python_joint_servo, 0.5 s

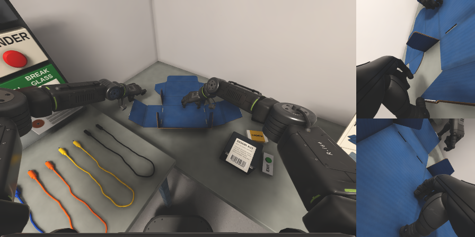R joints 73 21 -87 52 107 -45 -67, 654 -70 15, 24 -2 -97, 17 99 2, 62, tips 10 3 104, 17 77 105, 3 78 105, -11 79 102, -23 80 90. L joints 90 40 -117 72 92 -13 -25, 685 218 54, 43 14 -89, -57 80 -15, 25, tips 13 -14 90, 13 -67 91, 5 -37 63, -8 -34 55, -18 -33 50. Torso joints 678. Base. Head 0 50. Camera 124 3 544, 65 0 -76, 0 -100 0
right.servo_j([1.273, 0.366, -1.520, 0.912, 1.872, -0.788, -1.166])
right.gripper.move(0.062)
right.move_thumb(0.010, 0.003, 0.104)
right.move_index(0.017, 0.077, 0.105)
right.move_middle(0.003, 0.078, 0.105)
right.move_ring(-0.011, 0.079, 0.102)
right.move_little(-0.023, 0.080, 0.090)
left.servo_j([1.573, 0.689, -2.051, 1.258, 1.610, -0.222, -0.433])
left.gripper.move(0.025)
left.move_thumb(0.013, -0.014, 0.090)
left.move_index(0.013, -0.067, 0.091)
left.move_middle(0.005, -0.037, 0.063)
left.move_ring(-0.008, -0.034, 0.055)
left.move_little(-0.018, -0.033, 0.050)
torso.move(0.678)
base.move(0.000, 0.000, 0.000)
head.move(0.000, 0.872)

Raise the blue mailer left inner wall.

right.servo_j([1.257, 0.341, -1.523, 0.864, 1.873, -0.790, -1.192])
right.gripper.move(0.064)
right.move_thumb(0.012, 0.001, 0.104)
right.move_index(0.018, 0.077, 0.105)
right.move_little(-0.023, 0.080, 0.089)
left.servo_j([1.371, 0.728, -1.834, 1.144, 1.834, -0.247, -0.838])
left.gripper.move(0.027)
left.move_thumb(0.019, -0.011, 0.089)
torso.move(0.677)
